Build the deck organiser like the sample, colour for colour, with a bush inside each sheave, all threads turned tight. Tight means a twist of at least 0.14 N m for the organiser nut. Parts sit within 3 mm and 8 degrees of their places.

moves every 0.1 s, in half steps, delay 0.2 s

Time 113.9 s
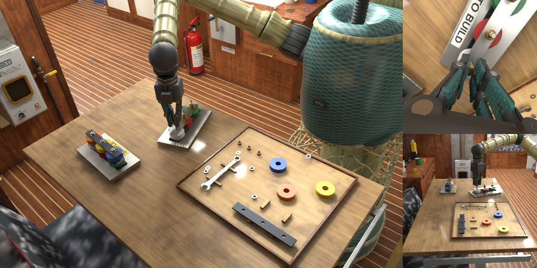C540 R466678481500600500599500486011e469608600

hold
hold
R500496500
R500498500
R500504500
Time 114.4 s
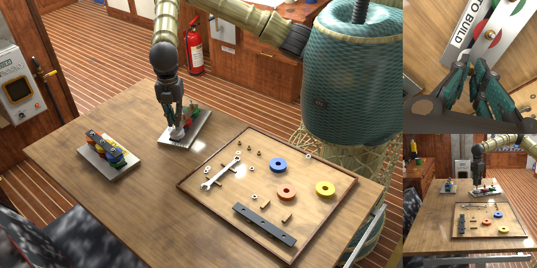C540 R466679481500600500599500486011e469607600

R502510500
R502512500
R500512500
R500510500
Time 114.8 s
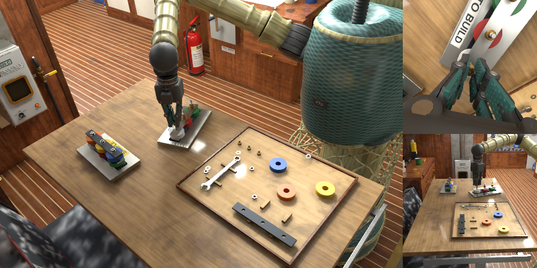C540 R466680480500600500599500486011e469608600

R500510500
R500510500
R500512500
R502512500
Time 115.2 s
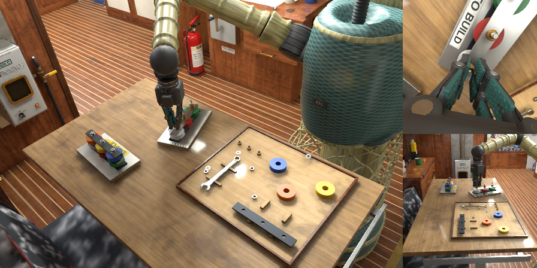C540 R466682480500600500599500486011e469608599

R502508500
R500504500
hold
hold
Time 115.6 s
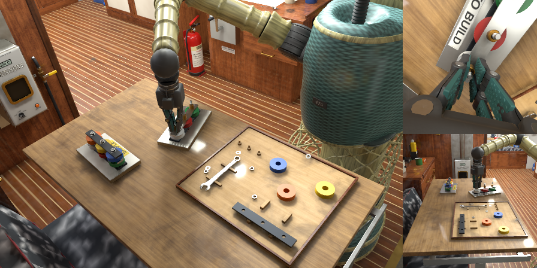C540 R466684480500600500599500486011e468609599

R502500500500500500540
R502500500500500500540
R500500500500500500540
R500498500500500500534
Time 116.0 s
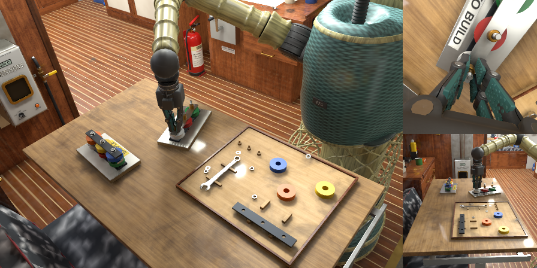C540 R466684481500600500599500486030e468609599

hold
hold
R502498498
R502484498
R500466500e504494504
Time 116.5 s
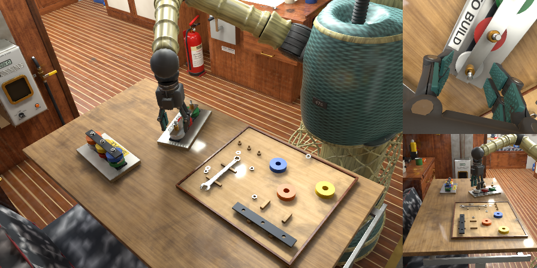C540 R466684481500600500599500486063e468609599

R502450498e506490505
R509448495
R525464486
R548484477
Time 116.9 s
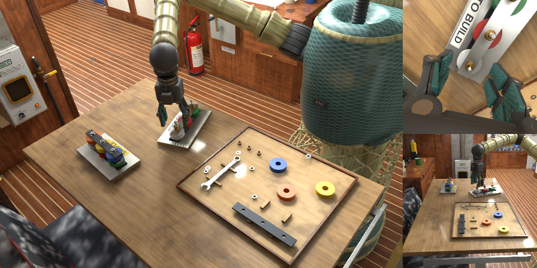C540 R466676480500600500599500486063e470606600

R574498463e504478460
R595500451e505472444
R610500444500502500500e511466433
R616498441e515462425
